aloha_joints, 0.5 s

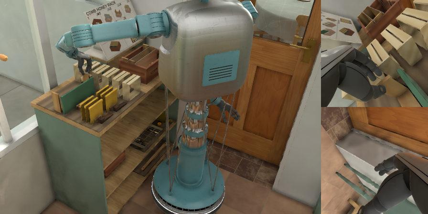R joints 31 13 -121 45 -110 76 -68, 60 -292 609, -85 -6 -52, 23 -93 -27, 96, tips 15 -12 123, 21 106 124, 4 106 125. L joints 56 88 -81 82 136 -50 -86, 369 506 936, 0 0 -100, -59 81 0, 19, tips 15 -30 124, 24 -64 125, 6 -64 125. Torso joints 386. Base. Camera -1209 752 1822, 74 -33 -58, -39 -92 3
[0.984, 1.534, -1.422, 1.429, 2.382, -0.866, -1.507, 0.20, 0.015, -0.030, 0.124, 0.024, -0.064, 0.125, 0.006, -0.064, 0.125, 0.537, 0.230, -2.120, 0.787, -1.924, 1.326, -1.188, 1.00, 0.015, -0.012, 0.123, 0.021, 0.106, 0.124, 0.004, 0.106, 0.125, 0.386, 0.000, 0.000, 0.000]

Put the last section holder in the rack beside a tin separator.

[0.956, 1.502, -1.435, 1.394, 2.412, -0.844, -1.550, 0.19, 0.015, -0.030, 0.124, 0.024, -0.062, 0.125, 0.006, -0.063, 0.125, 0.537, 0.230, -2.120, 0.786, -1.923, 1.326, -1.189, 1.00, 0.015, -0.012, 0.123, 0.021, 0.106, 0.124, 0.004, 0.106, 0.125, 0.386, 0.000, 0.000, 0.000]
